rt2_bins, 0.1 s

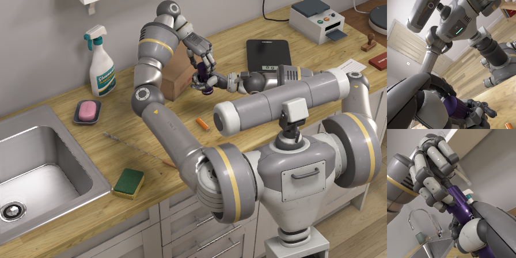R 606 100 208, -27 95 -14, 91 30 29, 0, tips 1 48 93, 15 33 77, 5 32 62, -6 22 59, -14 24 65. L 621 62 260, -2 -19 -98, 84 53 -12, 38, tips 12 -14 105, 20 -64 105, 5 -65 105, -8 -34 55, -18 -33 50. Camera -750 573 1335, 70 -24 -67, -34 -94 -1

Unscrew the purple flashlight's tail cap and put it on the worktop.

0 128 128 128 128 128 128 255 128 128 128 128 128 128 128 128 128 128 128 128 128 128 128 128 128 128 128 128 130 155 128 126 128 128 131 128 128 131 128 128 128 128 128 128 128
